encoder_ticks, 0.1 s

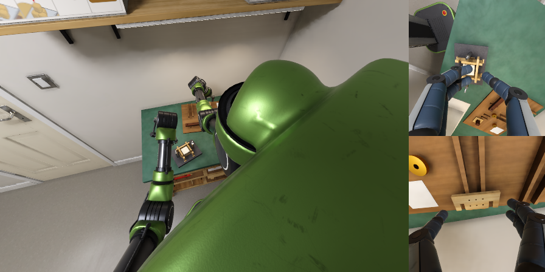R joints 40 42 46 -42 -79 -72, 556 -721 914, 22 -22 -95, 72 69 0, 107, tips 0 -62 146, 12 61 147, -12 61 147. L joints -56 33 83 -21 -86 -148, 452 -265 1029, -5 3 -100, 94 -33 -6, 17, tips 0 18 146, 12 -16 147, -12 -16 146. Torso joints 690. Base. Head -54 57. Camera 76 -60 1681, 32 -43 -84, -81 -59 0
2504,2528,2570,1567,1151,1225,107,0,-62,146,12,61,147,-12,61,147,1411,2427,2995,1807,1071,366,17,0,18,146,12,-16,147,-12,-16,146,690,0,0,2048,1438,2702

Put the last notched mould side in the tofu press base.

2503,2533,2553,1561,1160,1232,107,0,-63,145,12,62,147,-12,62,147,1411,2427,2995,1807,1071,366,17,0,17,145,12,-16,146,-12,-16,147,690,0,0,2048,1438,2702
